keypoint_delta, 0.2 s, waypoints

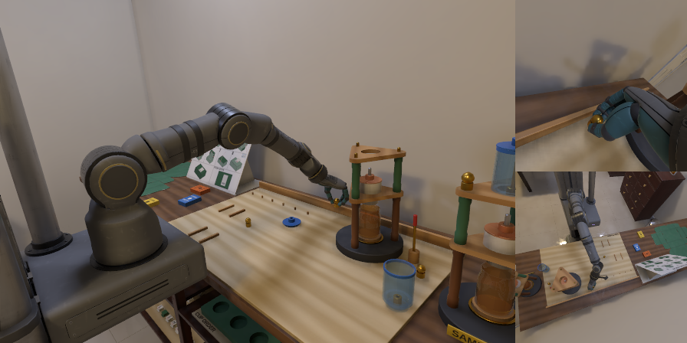R 227 423 967, 9 96 28, 95 0 -31, 11, tips 13 26 104, 18 49 105, 3 49 105. Base. Camera 492, -2 30 95, 100 8 0

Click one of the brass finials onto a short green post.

R512431493509501494489501500t500508498i499496499m500497499 B500501500
